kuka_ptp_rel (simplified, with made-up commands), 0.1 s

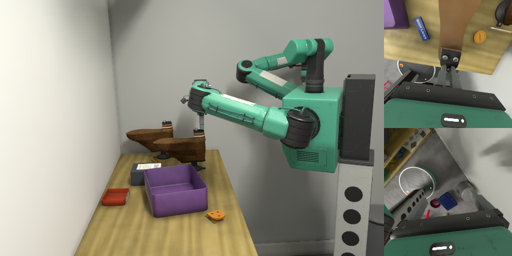R joints 111 6 58 126 56 100 39, 172 -552 1141, 0 0 -100, 0 -100 0, 110. L joints 103 -2 -96 66 -75 89 -84, 620 -125 1010, 0 0 -100, 48 -88 0, 10. Torso joints 567. Base. Camera -156 1554 1469, 43 -87 -24, -90 -44 -4

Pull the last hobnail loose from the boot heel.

L: PTP_REL {A1 -0.06, A2 0.02, A3 -0.04, A4 0.04, A5 -0.04, A6 -0.06, A7 0.02}
L: GRIP(0.4)
